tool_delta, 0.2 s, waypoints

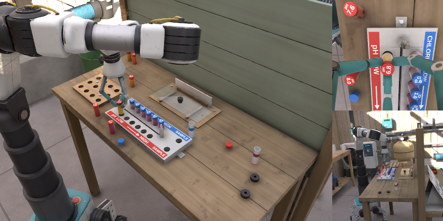R -212 734 936, 0 100 0, 98 0 22, 17, tips 0 -15 198, 13 7 199, -13 7 199. Base. Camera 814, -2 64 77, 100 4 0

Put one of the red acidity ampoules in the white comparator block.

R499499506498500500485t500511496i485491494m516491494 B500500500
